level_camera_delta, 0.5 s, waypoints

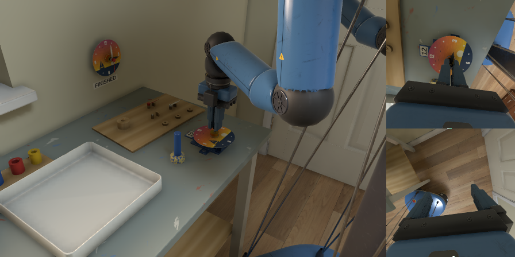R 429 396 1171, -10 99 14, 71 -3 71, 94. L 73 477 792, 0 100 0, 83 0 -56, 10. Base. Camera 544, 1 53 85, 100 -2 0

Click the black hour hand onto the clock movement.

R500500500 L500511500500500500490 B500500500
